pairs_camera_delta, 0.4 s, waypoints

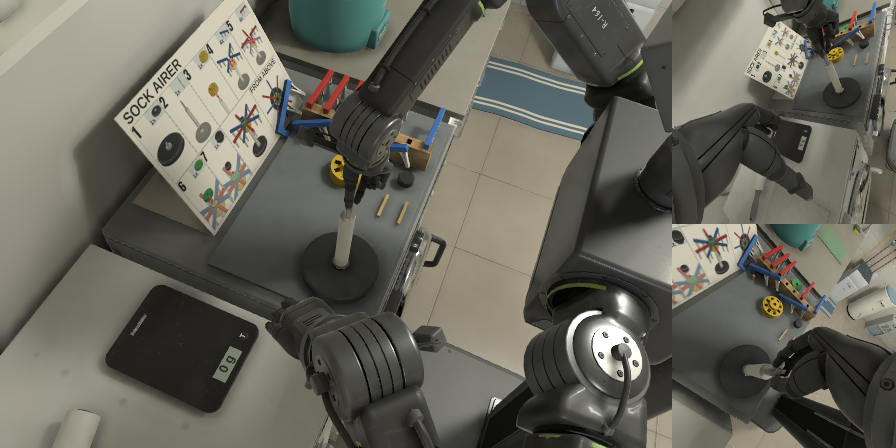R 25 -41 864, -19 77 60, 34 -53 78, 9, tips 12 27 104, 21 50 105, 5 46 104, -8 36 47, -18 35 43. L -20 145 617, -3 61 79, 51 69 -51, 81, tips 13 10 103, 18 -89 104, 3 -90 105, -11 -90 102, -24 -88 86. Base. Camera 939, 7 -55 -83

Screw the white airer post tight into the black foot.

R: position x=-3 y=+0 z=-1 rotation rx=+3.8 ry=-34.2 rz=-51.8 grip=+13 thumb thumb_x=+0 thumb_y=-6 thumb_z=+0 index index_x=+0 index_y=+7 index_z=+0 middle middle_x=+0 middle_y=+10 middle_z=+1 ring ring_x=+0 ring_y=-2 ring_z=+6 little little_x=+0 little_y=-1 little_z=+5 | L: position x=+1 y=+0 z=+0 rotation rx=-0.1 ry=+0.0 rz=+0.0 thumb thumb_x=+0 thumb_y=+0 thumb_z=+0 index index_x=+0 index_y=+0 index_z=+0 | base forward=+0 left=+0 turn_left=+0.0
